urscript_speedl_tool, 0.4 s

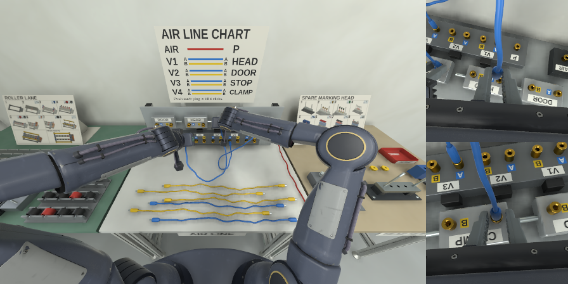R 42 432 595, -8 67 74, -100 -8 -3, 25. L -117 413 459, 10 66 74, -99 15 0, 14. Base. Camera 626, 0 67 74, 100 0 0

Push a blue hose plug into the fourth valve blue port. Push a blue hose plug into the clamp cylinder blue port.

speedl(in_tool([0.004, -0.017, -0.111, 0.07, 0.00, 0.06]), a=5) # right
rq_move(197) # right
speedl(in_tool([0.007, -0.021, 0.001, 0.01, 0.00, -0.02]), a=5) # left
rq_move(255) # left
set_base([0.001, 0.000, 0.001])
